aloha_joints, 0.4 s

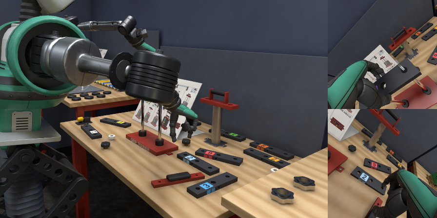R joints 86 72 -97 128 42 -63 69, 462 -224 139, 0 -1 -100, 100 -1 0, 34, tips 15 13 124, 15 81 126, 6 43 74, -10 40 66, -21 39 60. L joints 117 38 -96 110 69 -81 73, 520 68 329, 3 5 -100, -100 1 -3, 42, tips 16 -19 124, 24 -77 125, 6 -77 125, -10 -43 56, -22 -42 51. Torso joints 251. Base. Camera -137 -938 483, 57 78 -25, 81 -58 2
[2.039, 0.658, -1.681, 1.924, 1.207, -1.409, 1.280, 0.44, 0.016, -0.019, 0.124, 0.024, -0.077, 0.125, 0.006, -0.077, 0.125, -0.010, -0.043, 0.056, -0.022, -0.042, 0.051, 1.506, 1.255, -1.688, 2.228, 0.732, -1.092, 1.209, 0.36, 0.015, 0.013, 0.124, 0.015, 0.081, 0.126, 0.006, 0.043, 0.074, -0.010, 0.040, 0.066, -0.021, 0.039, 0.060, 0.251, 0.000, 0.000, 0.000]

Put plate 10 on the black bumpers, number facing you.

[1.936, 0.667, -1.773, 1.980, 1.052, -1.331, 1.385, 0.29, 0.019, -0.053, 0.113, 0.022, -0.058, 0.121, 0.006, -0.058, 0.119, -0.011, -0.042, 0.056, -0.021, -0.041, 0.052, 1.508, 1.260, -1.687, 2.235, 0.730, -1.094, 1.211, 0.36, 0.015, 0.013, 0.124, 0.015, 0.081, 0.125, 0.006, 0.043, 0.074, -0.010, 0.040, 0.066, -0.021, 0.039, 0.060, 0.250, 0.000, 0.000, 0.000]
